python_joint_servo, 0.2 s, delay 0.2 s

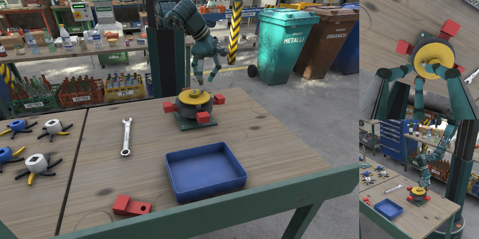R joints -19 28 77 40 -97 105, 496 220 165, 0 0 -100, 21 -98 0, 31, tips 0 -24 153, 21 12 152, -21 12 153. Torso joints 811. Base. Camera 1232 189 478, -82 -8 -57, -7 100 -3
arm.servo_j([-0.338, 0.497, 1.336, 0.697, -1.691, 1.831])
arm.gripper.move(0.031)
arm.move_thumb(0.000, -0.024, 0.153)
arm.move_index(0.021, 0.012, 0.152)
arm.move_middle(-0.021, 0.012, 0.153)
torso.move(0.811)
base.move(0.000, 0.000, 0.000)

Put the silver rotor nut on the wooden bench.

arm.servo_j([-0.320, 0.595, 1.109, 0.708, -1.750, 1.566])
arm.gripper.move(0.033)
arm.move_thumb(0.000, -0.025, 0.153)
